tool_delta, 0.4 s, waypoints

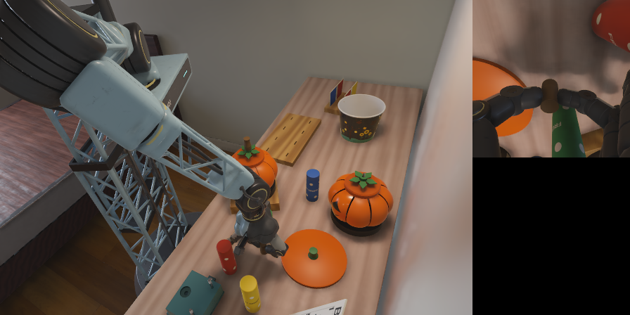R -25 771 500, 6 100 7, -82 1 57, 15, tips 0 -22 158, 30 105 172, 0 16 161, -30 103 174. Base. Camera 818, -9 64 77, 99 14 0

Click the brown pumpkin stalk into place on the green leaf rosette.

R466482408499500498485t500515492i500504497m500476485r500506496 B500500500
